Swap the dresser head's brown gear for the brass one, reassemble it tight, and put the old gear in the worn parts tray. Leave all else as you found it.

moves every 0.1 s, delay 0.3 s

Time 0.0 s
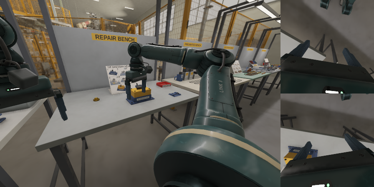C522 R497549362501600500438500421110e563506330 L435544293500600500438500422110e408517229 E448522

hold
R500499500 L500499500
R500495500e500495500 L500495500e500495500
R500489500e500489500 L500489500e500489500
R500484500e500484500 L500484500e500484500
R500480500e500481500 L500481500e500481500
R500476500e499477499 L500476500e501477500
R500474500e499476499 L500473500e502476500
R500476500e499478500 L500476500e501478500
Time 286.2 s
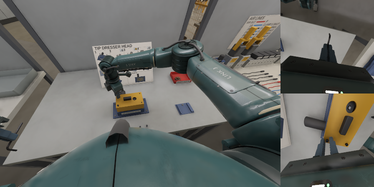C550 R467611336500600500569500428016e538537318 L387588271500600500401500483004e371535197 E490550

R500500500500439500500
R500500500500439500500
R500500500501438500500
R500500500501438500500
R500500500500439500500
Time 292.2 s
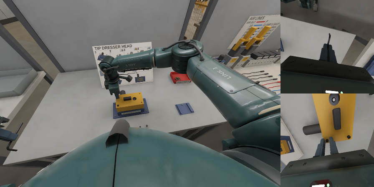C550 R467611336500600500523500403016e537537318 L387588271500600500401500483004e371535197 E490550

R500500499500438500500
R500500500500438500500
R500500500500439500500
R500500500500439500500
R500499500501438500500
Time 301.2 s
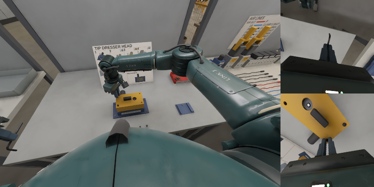C550 R467610336500600500462500407009e539540319 L387588271500600500401500483004e371535197 E490550

R500501500500561500500
R500501500500562500500
R500501500499562500500
R500501500499562500500
R500501500500562500500
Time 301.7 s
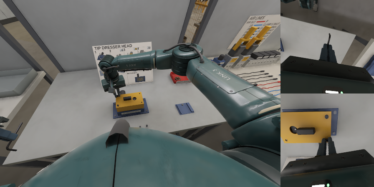C550 R467610336500600500408500462009e538539319 L386588271500600500401500483004e371535197 E490550

R500501500500562500500
R500501500500561500500
R500501500500562500500e499497500
R500501500500562500500
R500501500500562500500
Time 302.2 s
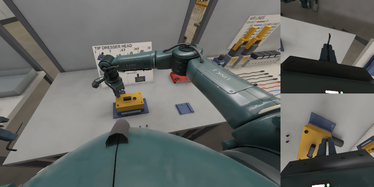C550 R467610336500600500433500575009e538539319 L386588271500600500401500483004e371535197 E490550

R499501500500562500500
R499501500500562501500
R500501501500562501500
R500501501499561500500
R500501501499561500500
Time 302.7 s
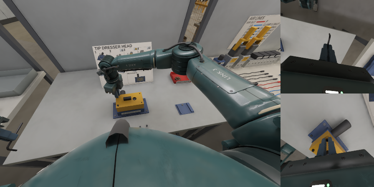C550 R467610336500600500528500596009e538539319 L386588271500600500401500483004e371535197 E490550

R500501501500562500500e499496500
R500501501500563500500
R500501501500562500500
R500501501500562500500
R500501501500562500500
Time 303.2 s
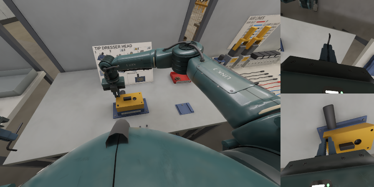C550 R467610336500600500600500506009e538538319 L386588271500600500401500483004e371535197 E490550

R500501501499562500500
R500501501499562500500
R500501501500558500500
R500501501500537500500
R500501500500514500500
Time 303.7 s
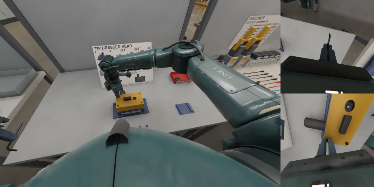C550 R467610336500600500548500412009e538537319 L386588271500600500401500483004e371535197 E490550

hold
hold
hold
R500501500500500500512
hold
hold
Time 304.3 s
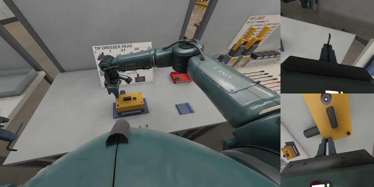C550 R467610336500600500506500400009e538537319 L387588271500600500401500483004e371535197 E490550

hold
R500498500500495500500
R501489500500475500500
R502480499500453500500
R508482493501442500500
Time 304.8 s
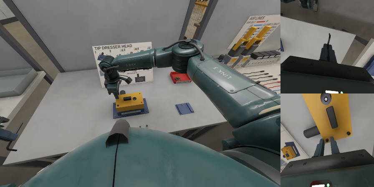C550 R467611336500600500506500400021e538537318 L387588271500600500401500483004e371535197 E490550

R515491488501439500500
R520497485500439500500
R521500483500439499500
R521500482501439499500e522494502
R521500482500439500500e521496502
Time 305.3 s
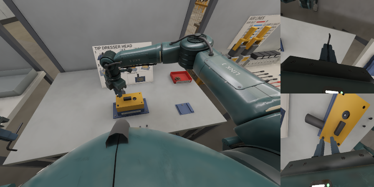C550 R471604332500600500582501442021e543533320 L387588271500600500401500483004e371535197 E490550

R521500483500439500500e522497501 Le500500500
R521501483500439500500e521496500
R522502482500439499500e521500500
R521498482500439499500e520498499 Le501497500
R521500482500439500500e519496498
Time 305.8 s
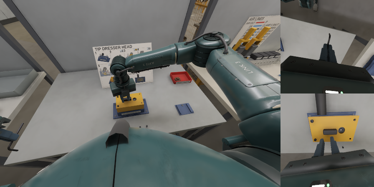C550 R482605323500600500588500547021e554532321 L386588271500600500401500483004e370534197 E490550

R521501482500439500500 Le500503500
R521499483500439500500
R521500483500439500500
R522502482500439499500
R521500482501439499500
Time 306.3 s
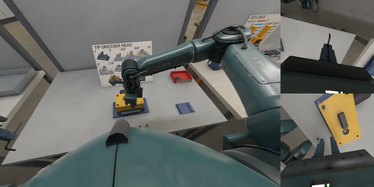C550 R493603314500600500497500600021e565529320 L387587271500600500401500483004e371536197 E490550

R521500482500439499500
R520501483500439500500
R519503485500439500500
R516508486500439499500e510499497
R511519491500439499500e501503499
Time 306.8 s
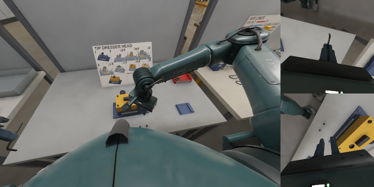C550 R505604304500600500409500541021e575529318 L387588271500600500401500483004e371535197 E490550

R505529495500439500500e498508502
R502535498500439500500 Le499497500
R501538499501439500500
R500540500501439500500
R499536500500443500500
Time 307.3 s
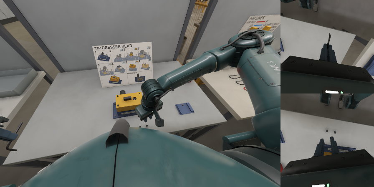C550 R511614299499600500423499437021e579531317 L387588271500600500401500483004e371535197 E490550

R500523500500464500500e489503503
R500508500501486500500e493500501
hold
R500499500
R500501500500501500497
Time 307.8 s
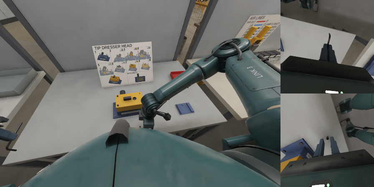C550 R511629299500600500499500400021e573536319 L387587271500600500401500483004e371534197 E490550

R500506500
R500511499
R501509499
R500504499
hold
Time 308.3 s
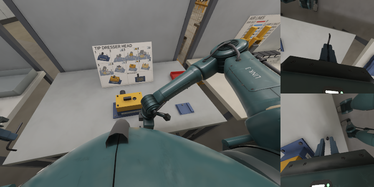C550 R511631299500600500499500400018e572537319 L387588271500600500401500483004e371535197 E490550

R500500500
R500500501500500500483
hold
R500500500
hold
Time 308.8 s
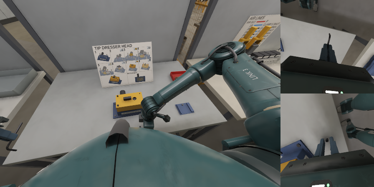C550 R511633298500600500499500400017e572539319 L387588271500600500401500483004e371535197 E490550

hold
hold
R500490500
R500478500
R500462500500503500500
R500451500499507500500
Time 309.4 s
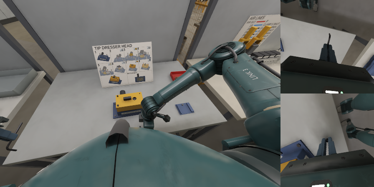C550 R511633298500600500499500400009e572539319 L387588271500600500401500483004e371535197 E490550

R500447503499510500500
R499452509500510499500
R494468524500510499500
R489485541500510500500e498490499
R487496552499510500500
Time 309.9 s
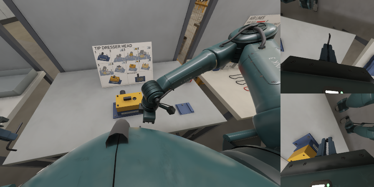C550 R511613299499600500490500400009e577526318 L387588271500600500401500483004e371535197 E490550

R487499556500509500500
R487500556500509500500
R487501555501510500500
R488504548501510500500
R490506539501509500500
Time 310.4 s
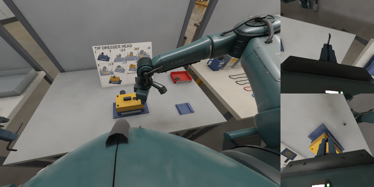C550 R505604323500600499472499404009e576523317 L387588271500600500401500483004e371535197 E490550

R495505522
R498501508501502500500
R500500500
hold
hold
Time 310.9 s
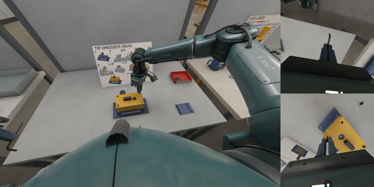C550 R500606342500600500459500409009e568527319 L387588271500600500401500483004e371535197 E490550

R500505499
R500509499
R500509499
R500507500e499500500
R500506500
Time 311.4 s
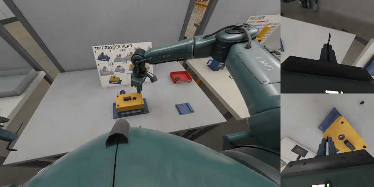C550 R500607342500600500458500409009e568527320 L387588271500600500401500483004e371535197 E490550

R500505500
hold
R500501500500500500500
hold
hold
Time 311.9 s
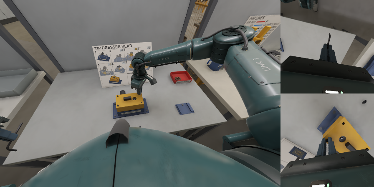C550 R500610342500600500458500409009e567529320 L387588271500600500401500483004e371535197 E490550

R500501500500523500500
R500501500499547500500
R500501500499558500500
R500501500500558500500e497495500
R500501500500558500500
R500501500499558500500
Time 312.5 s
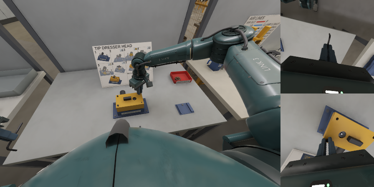C550 R500610342500600500424500435009e567528320 L387588271500600500401500483004e371535197 E490550

R500502500499557501500
R500502500500557501500e497495500
R500502500500558500500
R500502500500558500500
R499502500500558500500
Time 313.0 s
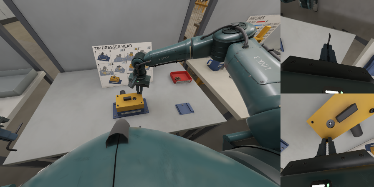C550 R500610342500600500406500533009e566527320 L386588271500600500401500483004e371535197 E490550

R499502500500558500500
R499502500500558500500e496492499
R499502500500557501500
R499502500500557501500
R500502500499558500500
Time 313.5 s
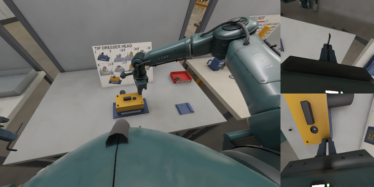C550 R500610342500600500482500598009e565524320 L386588271500600500401500483004e370535197 E490550

R500502500499558500500
R500502501500558500500e495492499
R500502501500557500500
R500502501500557500500
R500502501500558500500
